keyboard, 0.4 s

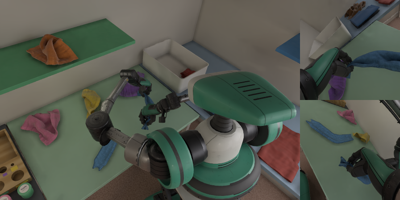R 67 917 705, 1 100 -1, -95 1 33, 1, tips 16 43 122, 21 59 125, 4 59 124, -12 56 122, -28 58 109. L 49 915 906, 1 100 0, -78 1 -63, 2, tips 16 -42 122, 21 -59 125, 4 -59 124, -12 -55 122, -28 -58 109. Base. Camera 1015, 6 72 69, 100 -9 0

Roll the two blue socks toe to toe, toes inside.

R> a26 r2 s26 x1 L> a26 r2 s27 x2
